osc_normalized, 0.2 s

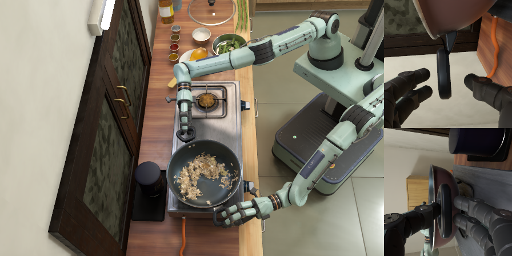R 871 -307 951, 65 72 -24, -16 -18 -97, 17, tips 0 -21 176, 15 18 178, -15 19 178. L 1029 105 949, 93 -37 -2, -1 1 -100, 52, tips 0 37 177, 15 -37 178, -15 -37 178. Camera 1370 408 2325, -32 -43 -84, -73 68 -6

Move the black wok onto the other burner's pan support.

[-0.017, -0.020, 0.004, 0.000, 0.000, 0.000, 0.48, 0.000, -0.067, 0.001, 0.000, 0.049, 0.000, 0.000, 0.044, 0.000, -0.021, 0.003, 0.004, 0.000, 0.000, 0.000, 0.33, 0.000, 0.000, 0.000, 0.000, 0.007, 0.000, 0.000, 0.007, 0.001]
